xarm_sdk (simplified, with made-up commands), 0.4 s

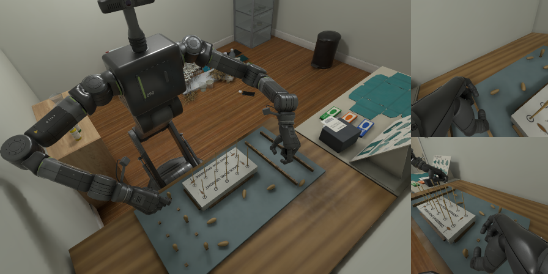R 429 -226 101, -19 54 -82, 94 34 0, 19, tips 16 23 106, 17 70 107, 6 44 74, -10 40 66, -21 39 59. L 582 216 99, -7 -40 -91, -98 21 -2, 18, tips 17 -24 106, 17 -70 108, 6 -44 74, -10 -40 66, -22 -39 60. Base. Camera 929 -308 878, -59 35 -72, 60 80 -10
right.set_servo_cartesian([429.1, -226.2, 100.9, 179.7, -34.9, 109.9])
right.set_gripper_position(167)
right.move_thumb(16.5, 23.1, 106.1)
right.move_index(17.0, 70.1, 107.4)
right.move_middle(6.2, 43.6, 74.4)
right.move_ring(-10.1, 40.0, 65.7)
right.move_little(-21.2, 39.5, 59.3)
left.set_servo_cartesian([581.6, 216.1, 98.7, -178.7, -23.8, -102.6])
left.set_gripper_position(161)
left.move_thumb(17.2, -23.7, 106.2)
left.move_index(17.2, -70.3, 107.9)
left.move_middle(6.4, -43.6, 73.9)
left.move_ring(-10.2, -40.0, 66.3)
left.move_little(-21.7, -38.9, 59.6)
base.move(0.0, 0.0, 0.0)

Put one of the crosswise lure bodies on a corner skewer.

right.set_servo_cartesian([429.2, -226.2, 100.9, 179.7, -34.9, 110.0])
right.set_gripper_position(173)
right.move_thumb(16.5, 22.6, 105.9)
right.move_index(16.2, 70.2, 107.4)
right.move_middle(6.2, 43.6, 74.3)
right.move_ring(-10.1, 40.1, 65.5)
right.move_little(-20.9, 39.5, 59.3)
left.set_servo_cartesian([642.6, 237.3, 82.3, -179.2, -5.3, -103.0])
left.set_gripper_position(163)
left.move_thumb(17.1, -23.5, 106.2)
left.move_middle(6.4, -43.8, 73.5)
left.move_ring(-10.3, -40.0, 66.4)
left.move_little(-21.4, -38.9, 59.7)
